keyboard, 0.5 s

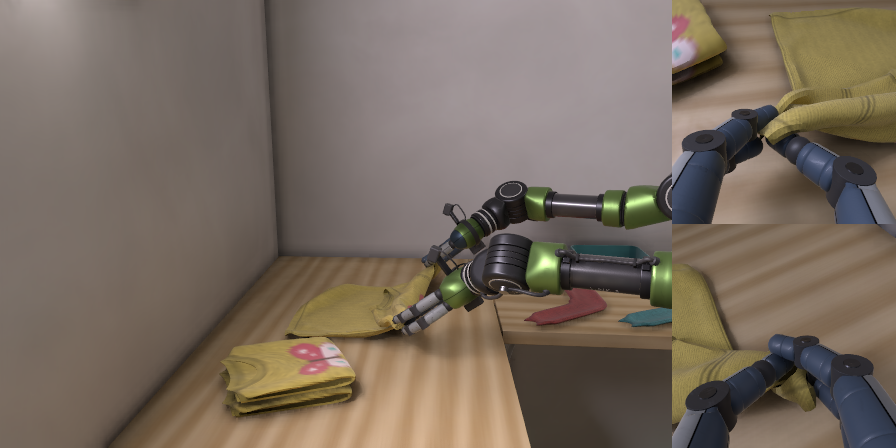R 208 414 1358, -67 65 36, 52 6 85, 0, tips 0 0 144, 12 -2 145, -12 7 147. L 116 412 1009, -75 60 28, 38 4 92, 0, tips 0 -5 142, 12 -13 151, -12 -23 144. Base. Camera 467, -1 23 97, 100 3 0

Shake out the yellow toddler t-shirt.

R> d18 f10 s5 l1 L> d18 f10 s5 i1 l1
